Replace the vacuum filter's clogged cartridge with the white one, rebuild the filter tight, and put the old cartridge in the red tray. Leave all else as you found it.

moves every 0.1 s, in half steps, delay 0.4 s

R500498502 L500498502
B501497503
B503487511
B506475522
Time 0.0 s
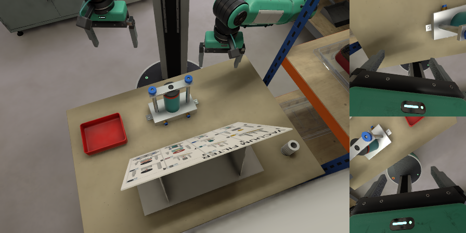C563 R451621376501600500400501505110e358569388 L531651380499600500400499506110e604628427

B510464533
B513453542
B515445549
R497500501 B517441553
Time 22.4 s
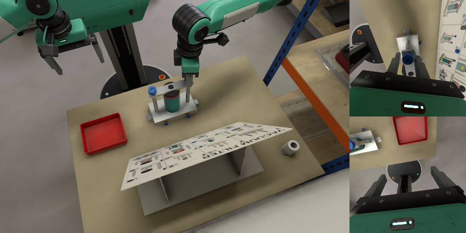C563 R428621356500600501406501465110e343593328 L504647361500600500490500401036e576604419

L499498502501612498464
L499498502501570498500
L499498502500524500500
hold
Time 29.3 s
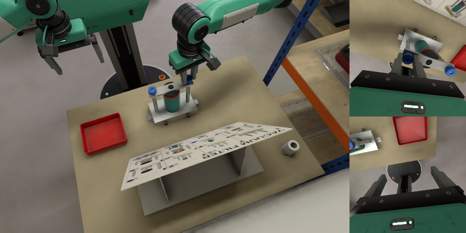C563 R428621356500600501406501465110e343593328 L504647361500600500419500442025e576605419

L500498503500380500500
L500498503500382500500
L500498503499382502500
L500498503499380502500e499492502
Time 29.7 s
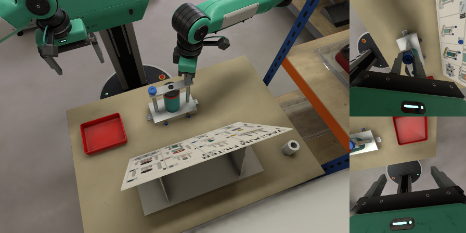C563 R428621356500600501406501465110e343593328 L504647361500600500494500400025e576605419

L500498503500380500500
L500498503500380500500
L500498503499380502500
L500498503500380500500
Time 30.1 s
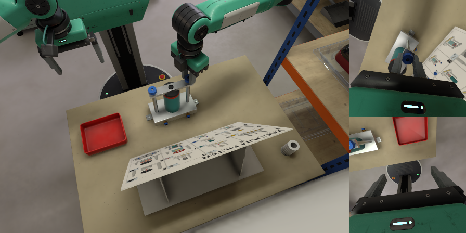C563 R428621356500600501406501465110e343593328 L504647361500600500573500432025e576604419

L500498503500380500500
L500498503499380502500e498494499
L500498503499380502500
L498496503500382500500
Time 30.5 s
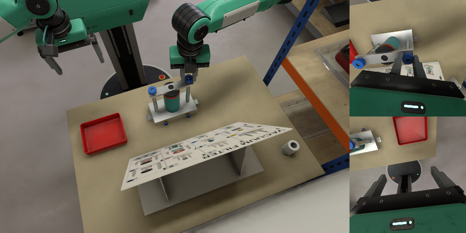C563 R428621356500600501406501465110e343593328 L504647361500600500599500514025e576603419

L499496502500380500500e497490498
L499492502500380500500
L499492502500408500500
L499494502500456500500
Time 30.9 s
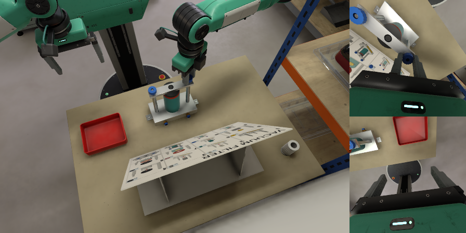C563 R428621356500600501406501465110e343593328 L505646361499600500552501586025e576602420

L498500503500488500500
hold
L499498502
R504500501500510500500e503486502 L500488503
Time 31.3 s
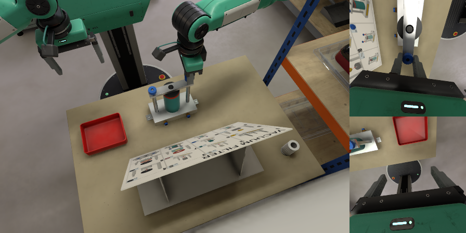C563 R428621356500600501406501465110e343594328 L505645361500600500473500596025e576600419

R514500501500528500500e501460506 L500470503
R523502500497550500465e510446507 L502460504500502500500
R528502499497568500500e518458503 L507462508500504500500
R534504498498584499500 L515472514500508500500
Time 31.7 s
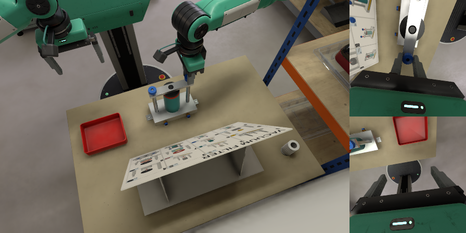C563 R428621356500600501406501465110e343594328 L504646361500600500468500595025e576600419

R538504496500596497500 L524484518500512500500
R538504496500600497500 L533500525500516500500
R537504498500600500500e530474500 L543518530500518500500
R537504498500600500500e532472501 L544540531500520500500
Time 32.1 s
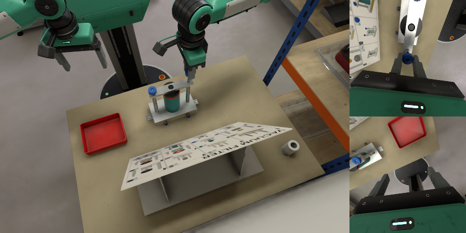C563 R432622356500600500400500498084e345585329 L505639361500600500469500595025e576597420

R537504498498600499500e533474503 L541564529500518500500
R537506498498602499500e533476503 L538578526501518498500
R537506498500602497500e532476504 L536582525501518498500
R536504495500602497500 L530576523500514500500
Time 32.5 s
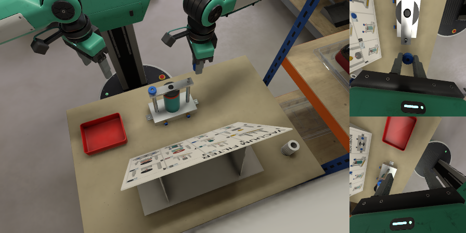C563 R441623355500600500424500566075e352580329 L512639366500600500480500598025e580598428

R537504498498600499500 L523566520498512499500
R537504498498602499500 L518552513498508499500
R535504497498602499500e536472509 L510536507500504500500
R535504497498602499500e534470511 L504520505500502500500
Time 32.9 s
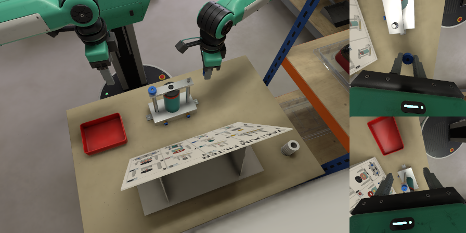C563 R449625354500600500490500600075e359574330 L521655371500600501494499600025e584605439

R535504497498600499500e536472512 L500506503
R537506498500602497500e536476512 L499500502
R537504498500602497500e538476513
R535504497500600500500e539476515
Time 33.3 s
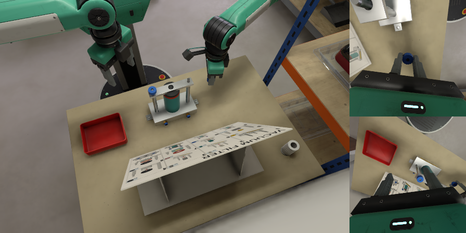C563 R458626353500600500561500579075e367568331 L526667374500600500500500600025e586610445

R536506495500600500500e541476516
R534510495498590499500
R527514498498574499500
R517516500500552497500
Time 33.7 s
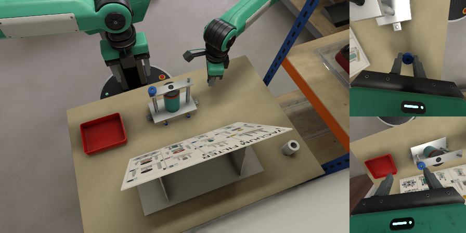C563 R466628352500600500599500516075e375562334 L526668374500600500501500600025e586611446

R510516500500534497500
R504512501500520500500
hold
hold
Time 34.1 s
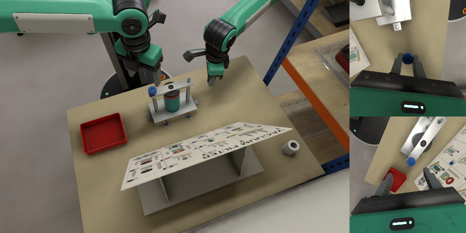C563 R474630351500600500588500452075e383557337 L526668374500600500500500600025e586611446

hold
hold
R497498500
hold
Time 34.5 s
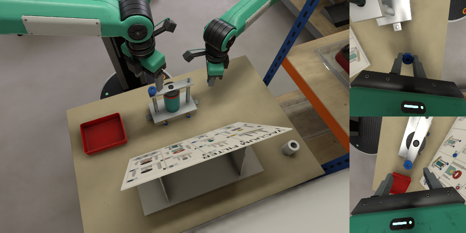C563 R476633350500600500578500437075e385557337 L526668374500600500500500600025e586611446

R496496502 L497498500
L496496499
hold
L497498500
hold
L499500502
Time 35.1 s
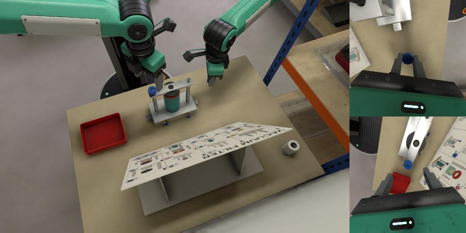C563 R475633350500600500578500438075e385557337 L526668374500600500500500600025e586611446

R496498502 L499512502
R496502502498502499465 L499526502
R500514503498512499500 L497540500
R503526502500524500500 L497548500
R503538502500534500500 L500550500e498512496
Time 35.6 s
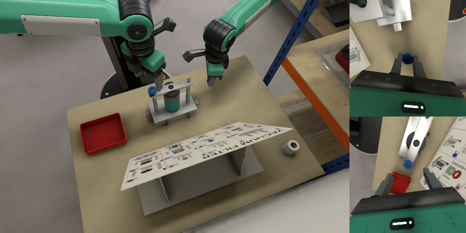C563 R475633350500600500578500438075e385557337 L526668374500600500500500600025e586611445

R502544504501538498500 L499548502
R499540504501534498500 L497538500
R497530500498528499500 L497530500
R497520500498520499500 L497520500
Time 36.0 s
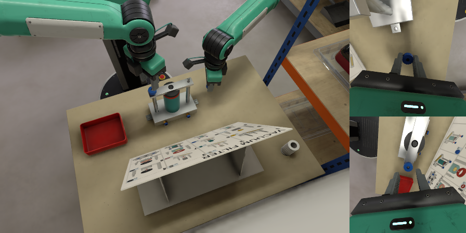C563 R476637351500600500570500429040e386557337 L526678374500600500500500600025e585614445

R497512500500512500460 L499510502500500500515
hold
L496502502
R498498503
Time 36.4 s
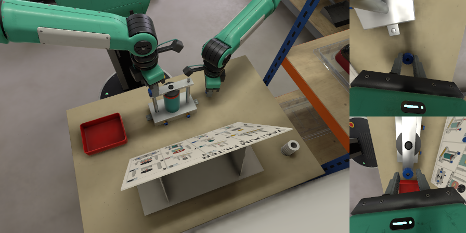C563 R476645351500600500551499414040e388559337 L526686374500600500501500600025e585616445

R498498503500496500500 L497494500
R498498503500476500500 L499478502
R498498503500452500500 L499456502498502499500
R498498503500422500500 L498432503498506499500
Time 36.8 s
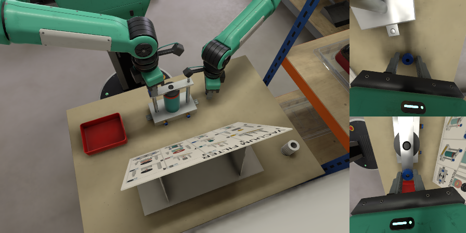C563 R476646351500600500548500412025e389559337 L526687374500600500501500600040e585617445

R498498503500398500500 L498414503500512500504
R498498503502388501500 L501404506500528500500
R498498503500386503500 L502404507500548500500
R496498505499384502500 L506420509501572498500e504464505
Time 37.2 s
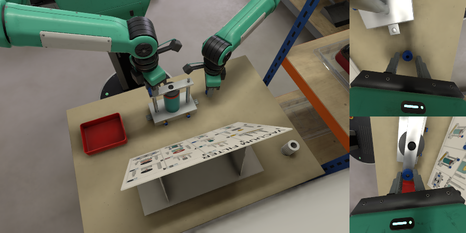C563 R476646351500600500568500427025e389560336 L526681374500600500502500600040e585616445

R496500505502386501500e497530488 L507444510501588498500
R496500505502386501500 L509458512501596498500
R495500504500386503500 L510464513500598500500
R495500504500384503500 L510468513500598500500
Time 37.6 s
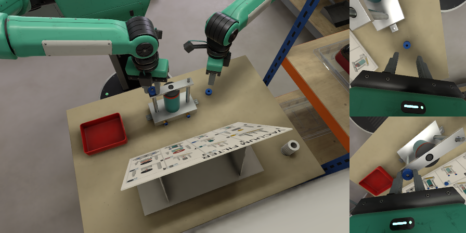C563 R477646351500600499600500500025e387568333 L527661375500600499529501596044e586609447

R495500504500384503500 L509468512500600500500
R495500504500386503500 L509470512501598498500
R495500504500386503500e504520495 L509470512501598498500
R495500504499384502500 L509470512500598500500
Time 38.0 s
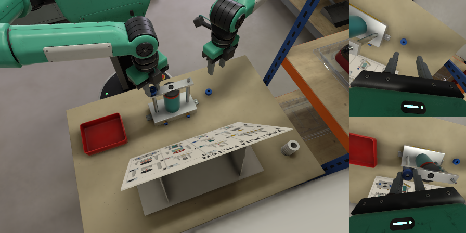C563 R477646351501600500567500574025e386573330 L530653377500600500584500554044e587604450

R495500504499384502500 L508470513500600500500e502492514
R495500504499386502500 L509470512500598500500e500490510
R496500502499384502500 L509470512500598497500e502492511
R496500502499384502500 L509474512501586498500e501496508
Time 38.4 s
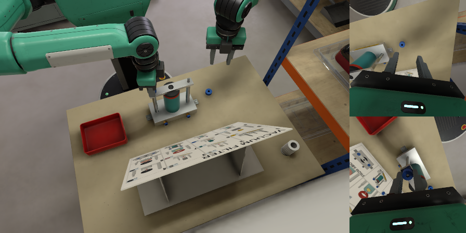C563 R477646351501600500489500599025e386579329 L532647379500600500599500483044e587604453

R496500502499384502500 L506476509500570500500
R496500502499386502500 L504480508500550500500
R496500502499384502500 L502484507500534500500
R496500502500384503500 L502490504500516500500
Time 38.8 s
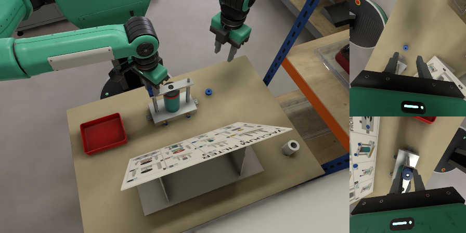C563 R477646351501600500418500558025e386583328 L535641381500600500563500422044e587602456

R496500502500384503500 L499496502
R496500502500386503500e506512499
R496500502500388503500
R496500502500386503500
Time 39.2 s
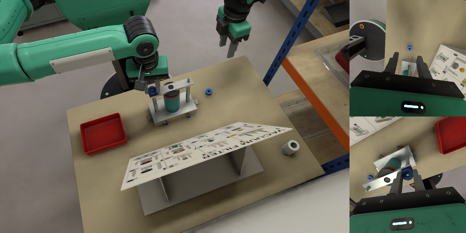C563 R477646351501600499403501478025e386587327 L536637382500600500534500406044e588601458

R496500502499392502500
R498500503499434502500
R498500503499476502500
hold
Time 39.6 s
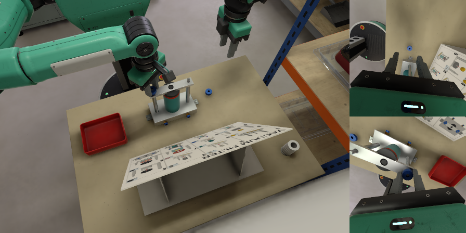C563 R476646351501600500452500412025e386590326 L536637382500600500534500406044e588601458

hold
R498500503500500500511
hold
hold
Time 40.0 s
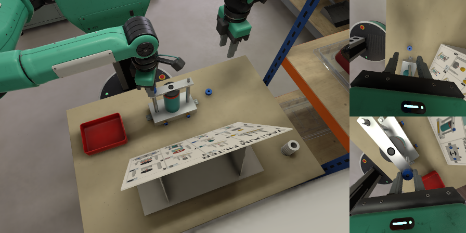C563 R476645351501600500491500400025e386592326 L536637382500600500534500406044e588601458

hold
R497498500499510502500
R497498500500550500500
R497498500498594499500e499486502
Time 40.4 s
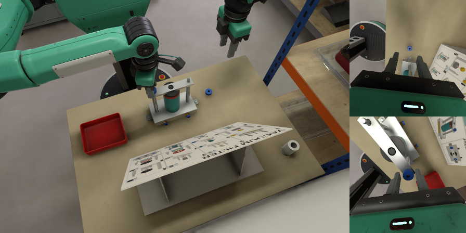C563 R476646351501600500491500400036e386593326 L536637383500600500534500406044e588601458

R497498500498616499500
R497498500500620497500
R497498500500618497500
R497498500501620498500e500482503
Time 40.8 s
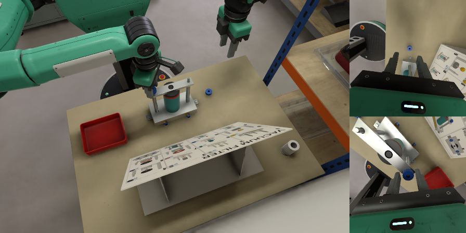C563 R476646351500600500467500406036e386592326 L536637382500600500534500406044e588601458

R498498503501620498500
R496498502498618499500
R497498500498620499500
R499498502501620498500e502484504
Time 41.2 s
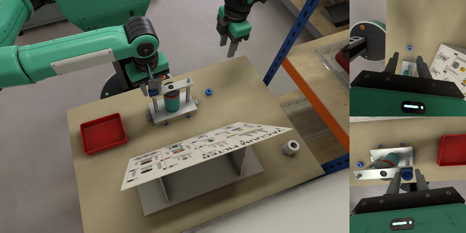C563 R476646351500600500406500466036e386589326 L536637382500600500534500406044e588601458

R497498500501620498500
R497498500498620499500
R497498500498620499500
R498498503500618497500e502476507
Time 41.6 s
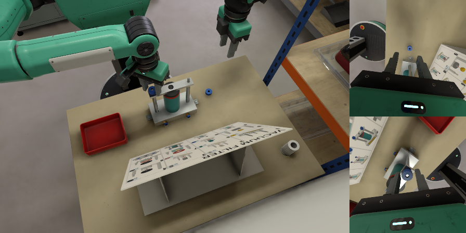C563 R476646351500600500414500551036e386585327 L536637383500600500534500406044e588601458

R498498503500618497500
R497498500500618500500
R497498500500618500500
R497498500498618499500e503472510
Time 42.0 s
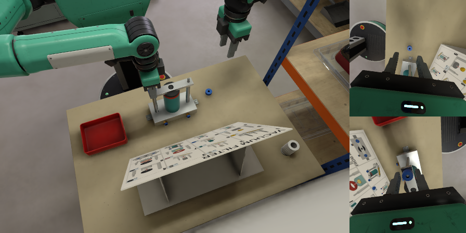C563 R476646351500600500486500599036e386581328 L536637382500600500534500406044e588601458

R496496502500620497500
R498496503500620497500
R499498502500620500500
R499498502500610500464e510472513
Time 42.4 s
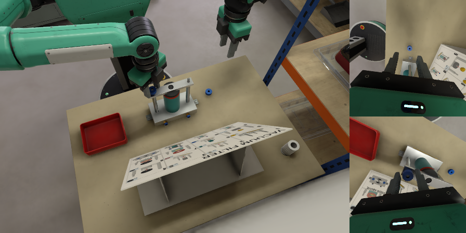C563 R476646351500600500567500574036e386576330 L536637382500600500534500406044e588601458

R497500500500570500500
hold
R496498502500504500500
R496498502500492500500
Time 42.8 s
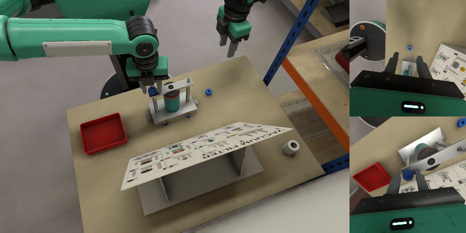C563 R476646351500600500600500495036e387569332 L536637382500600500534500406044e588601458

R496498502500450500500
R496498502500406500500
R496498502500386500500
R497498500500380500500
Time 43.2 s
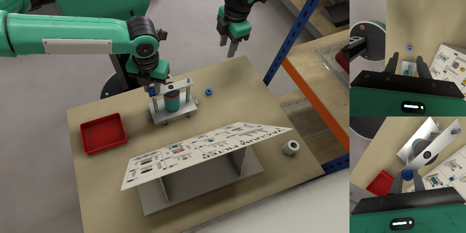C563 R477646351500600500597500475025e388566333 L536637382500600500534500406044e588601458

R497498500499382502500e502526491
R497498500500382503500
R497498500500380503500
R496498502499380502500
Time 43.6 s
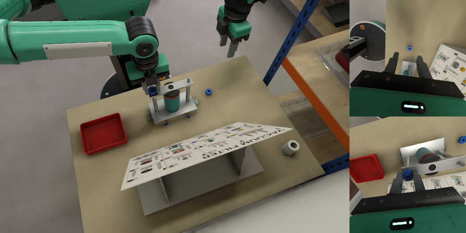C563 R476646351501600500591500541025e387571331 L536637382500600500534500406044e588601458

R498498503499380502500
R498498503499380502500e504520495
R498498503499380502500
R498498503500380500500
